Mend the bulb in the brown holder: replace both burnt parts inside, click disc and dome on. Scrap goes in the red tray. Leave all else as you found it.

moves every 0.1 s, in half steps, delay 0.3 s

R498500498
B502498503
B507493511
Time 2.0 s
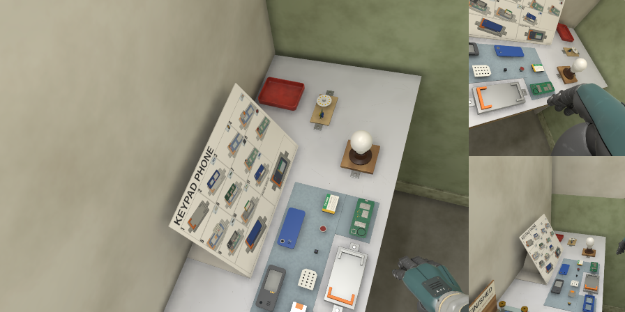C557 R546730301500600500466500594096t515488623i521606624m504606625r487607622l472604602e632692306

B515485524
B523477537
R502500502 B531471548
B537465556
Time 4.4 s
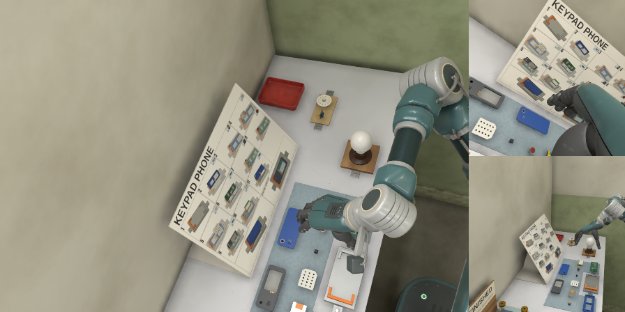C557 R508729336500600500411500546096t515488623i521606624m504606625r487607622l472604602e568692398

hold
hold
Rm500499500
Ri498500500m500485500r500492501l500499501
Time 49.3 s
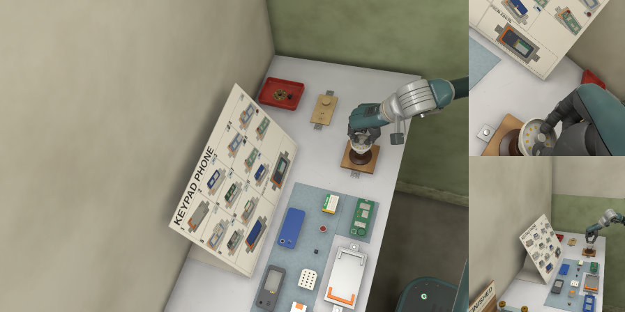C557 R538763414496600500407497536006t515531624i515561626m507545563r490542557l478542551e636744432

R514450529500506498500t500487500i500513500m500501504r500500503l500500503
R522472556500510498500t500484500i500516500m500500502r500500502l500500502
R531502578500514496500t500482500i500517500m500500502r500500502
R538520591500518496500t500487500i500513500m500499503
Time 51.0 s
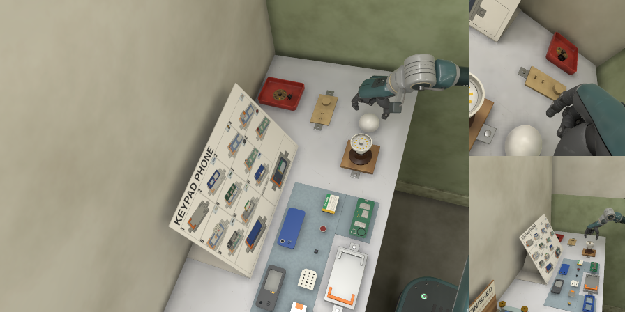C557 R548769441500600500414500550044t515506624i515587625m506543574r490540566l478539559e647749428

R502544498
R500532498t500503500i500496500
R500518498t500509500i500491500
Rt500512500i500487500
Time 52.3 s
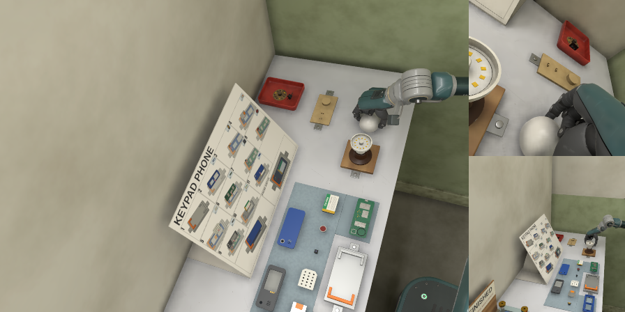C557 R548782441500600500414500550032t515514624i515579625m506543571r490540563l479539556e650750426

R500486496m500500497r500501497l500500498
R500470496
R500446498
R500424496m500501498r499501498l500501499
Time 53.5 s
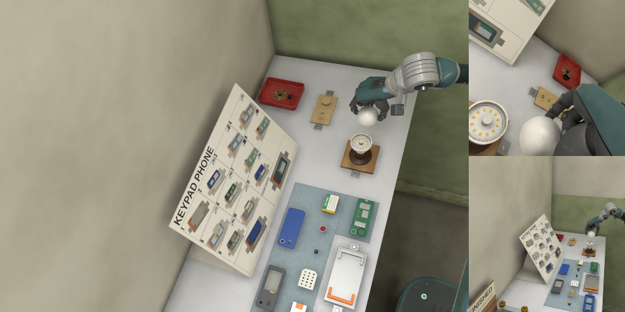C557 R544756428500600500410500544032t515515624i515579625m506545563r490542556l478541551e639745431

R490518469498494500500
R497522488
R500514496
hold
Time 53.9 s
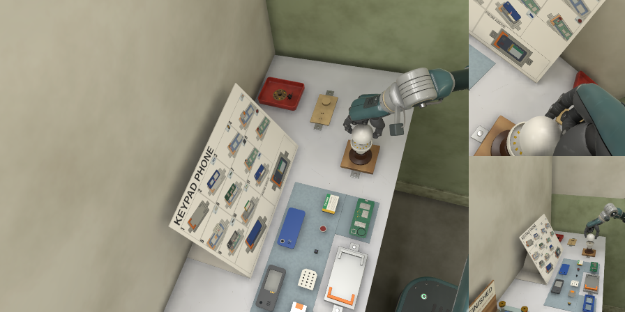C557 R538755414500600500407500536032t515515624i515579625m506545563r490543556l478542551e632740433

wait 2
R500502500
R500504502
R500508500
R500508498
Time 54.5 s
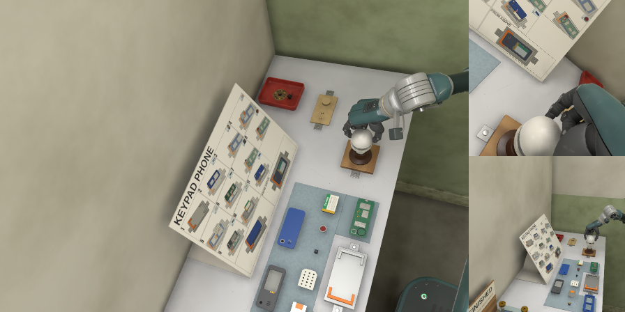C557 R538758414500600500406500535032t515515624i515579625m506545563r490543556l478542551e633741433

R500510498
R500510498
R500510498
R500508498
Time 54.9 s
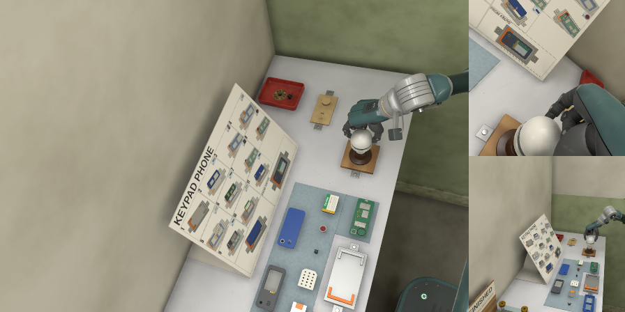C557 R538760414500600500406500535032t515515624i515579625m506545563r490543556l478542551e633741433

hold
hold
Rt502514498i501486498
Rt500505500i500495500
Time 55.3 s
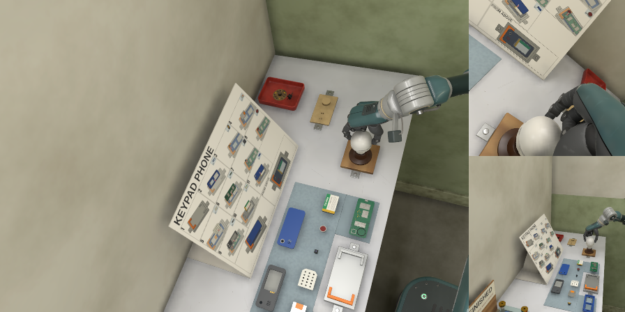C557 R538761414500600500406500535033t515514624i515579625m506545563r490543556l478542551e634742433

Rt500499500i500501500
Rt500499500i500501500
Rt500499500i500502500
Rt500499500i500502500
Rt500497500i500504500
R500500496t500497500i500503500
Rt500498500m500500501
Rm500499505r500497503l500499501
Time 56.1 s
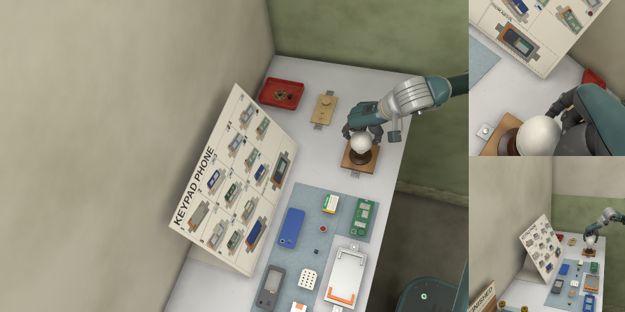C557 R538762415500600500406500535037t515511624i515582626m506545563r490543556l478542551e634742433

Rt500498500i500503500m500499506r500498506l501498505
R500500494t500497500m500500506r500499505l500498504
R499502490i500503500m500500506r500500503l501499506
R499510492m500499505r500501504
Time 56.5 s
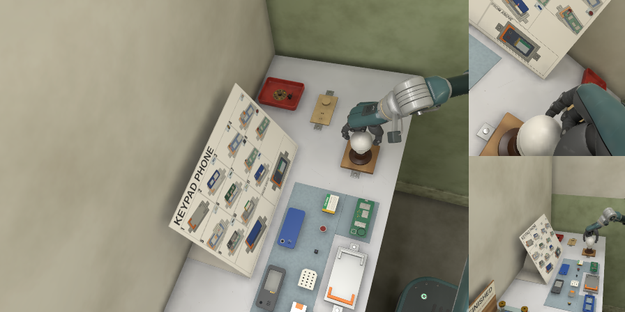C557 R538762414500600500406500535041t515508624i515584626m506544566r490541557l478541551e634742433

R498518494m500500502l501500504
R500526496m500500503r500501503
R502534496r500500502
R502540494
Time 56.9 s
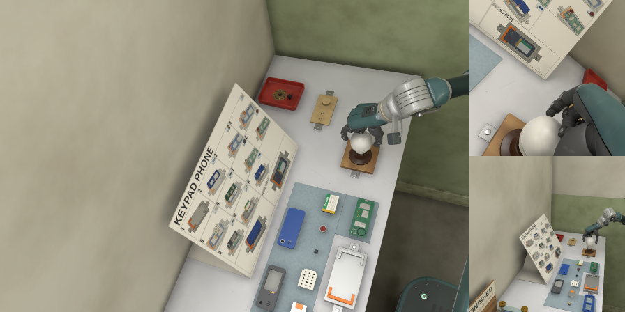C557 R538762414500600500407500535045t515506624i515588626m506544570r490540562l479539557e633742433

R504544494m499500508r500499501
R505542492m499500509
Rm499499511
Rm500499512
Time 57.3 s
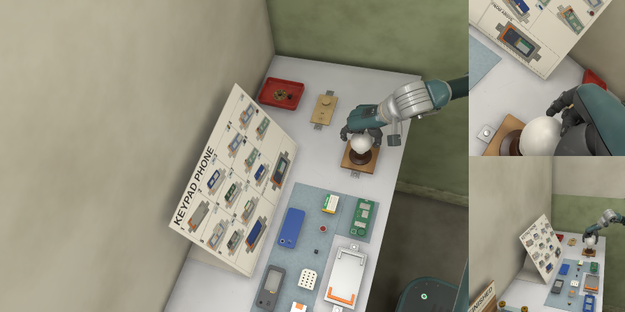C557 R537764414498600501407498536045t515506624i515588626m507544566r490541565l479539559e634743433

Rm500500513
Rm500500514
Rm500501515
R503538492m500501515
R501528492m500502516
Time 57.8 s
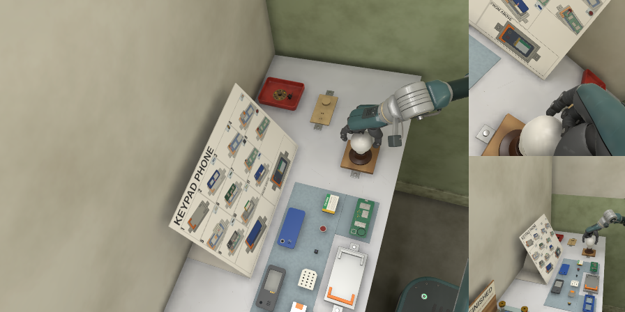C557 R537764414497600501407497536045t515506624i515588626m506544566r490540566l479539559e635743433

R501514492m500501516
R501496492m499502516
R499478492t500497500i500503500m499503517
R496454494t500491500i500509500m499504513
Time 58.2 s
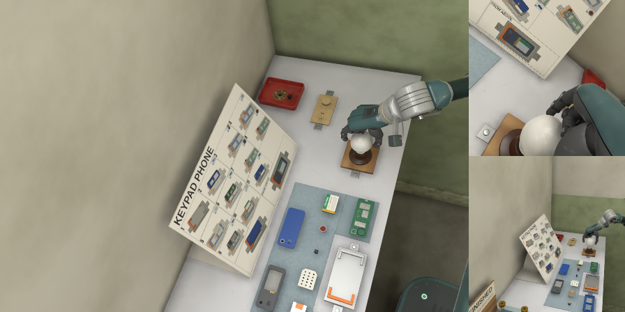C557 R538764414498600501407498536045t515506624i515588626m507543568r490540566l479539559e635743433

R498434494t500486500i500514499m500504507
R506412494t500485499i500514498m500500493
R515404493m500499490
R521406491m500499491e484464497
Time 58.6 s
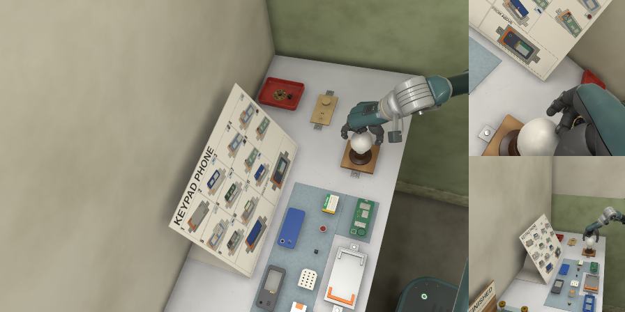C557 R537757413500600500406500535055t515500624i515594626m506545587r490540566l479539559e630740433

R521418489m500499494
R519438489
R513460493m500499498
R506480494
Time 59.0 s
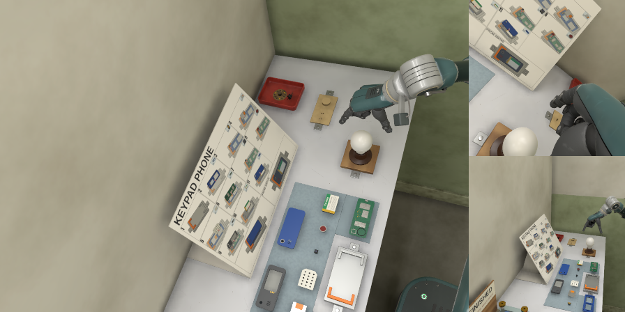C557 R540738412500600500406500535072t515488623i515605624m506545577r490540566l479539559e626733433

R502492496
hold
hold
hold
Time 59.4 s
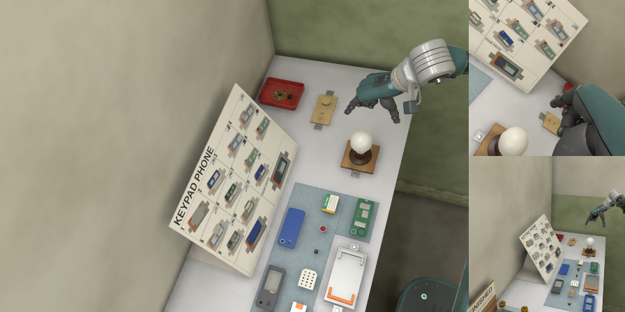C557 R542731412500600500406500535072t515488623i515605624m506544574r490540566l479539559e625731433

hold
hold
hold
hold
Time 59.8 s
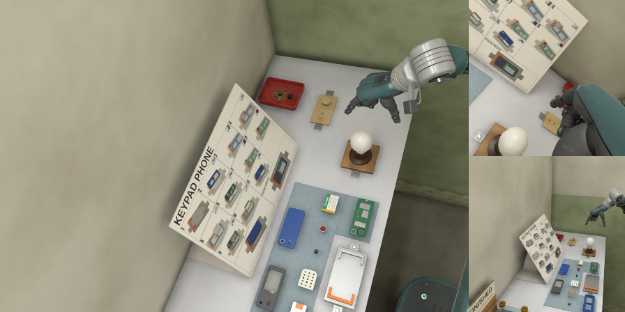C557 R542731412500600500406500535072t515488623i515605624m506544574r490540566l479539559e625731433

hold
hold
hold
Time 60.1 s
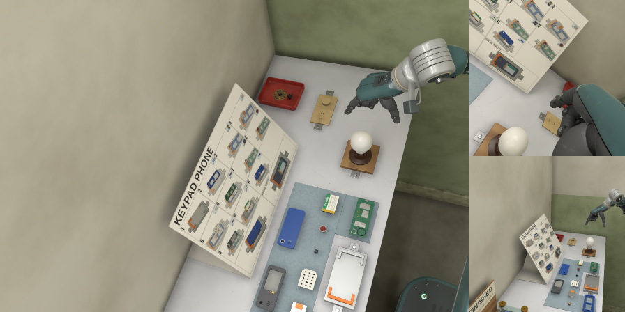C557 R542731412500600500406500535072t515488623i515605624m506544574r490540566l479539559e625731433

hold
hold
hold
hold
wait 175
done
